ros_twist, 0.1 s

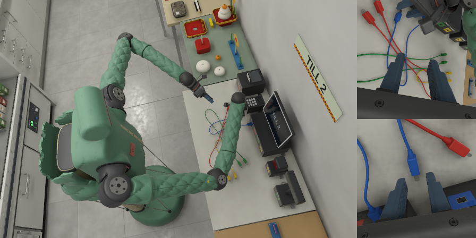R 806 219 891, 12 -2 -99, 12 99 0, 29. L 628 292 1042, 59 -52 -61, -3 -77 63, 34. Base. Camera 479 -550 2468, -5 47 -88, 97 -17 -15

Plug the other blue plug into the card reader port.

right_twist: {linear: {x: 0.001, y: -0.002, z: -0.059}, angular: {x: 0.00, y: 0.00, z: 0.00}}
right_gripper: {position: 0.029}
left_twist: {linear: {x: 0.000, y: 0.000, z: 0.000}, angular: {x: 0.00, y: 0.00, z: 0.00}}
left_gripper: {position: 0.034}
cmd_vel: {linear: {x: 0.000, y: 0.000}, angular: {z: 0.00}}
